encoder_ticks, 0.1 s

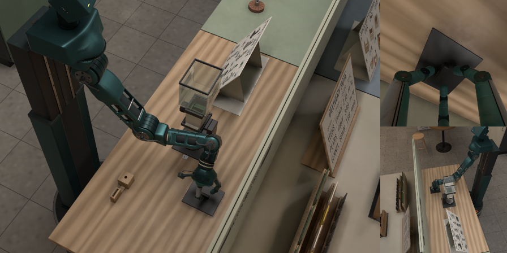R joints -10 28 70 -45 -99 -82, 554 -5 43, 12 -7 -99, 4 100 -7, 44, tips 0 -30 153, 26 15 153, -26 15 153. Torso joints 714. Base. Camera 804 -860 1733, -21 54 -81, 90 43 5
1929,2371,2840,1536,918,1113,44,0,-30,153,26,15,153,-26,15,153,714,0,0,2048

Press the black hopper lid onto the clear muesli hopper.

1929,2371,2818,1539,934,1129,44,0,-30,153,27,15,153,-26,15,153,714,0,0,2048
